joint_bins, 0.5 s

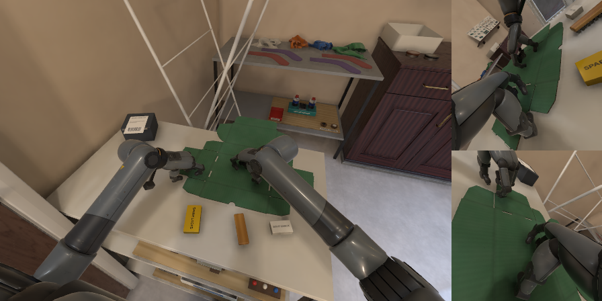R joints 40 13 -46 83 39 -61 -1, 590 93 807, 1 2 -100, 56 83 2, 42, tips 16 4 110, 27 81 113, 6 44 75, -13 40 66. L joints -4 32 1 117 56 -69 -39, 512 281 816, 20 -2 -98, -64 75 -14, 25, tips 17 -18 108, 27 -75 109, 6 -44 75, -13 -40 67. Torso joints 626. Base. Head 17 45. Camera 125 24 1384, 68 21 -70, 29 -96 0

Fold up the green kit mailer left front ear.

128 128 128 128 128 128 128 125 128 128 128 128 128 128 128 128 128 128 128 128 127 123 119 126 118 134 132 66 128 128 128 128 128 128 128 128 128 128 128 128 128 128 128 128 128 128
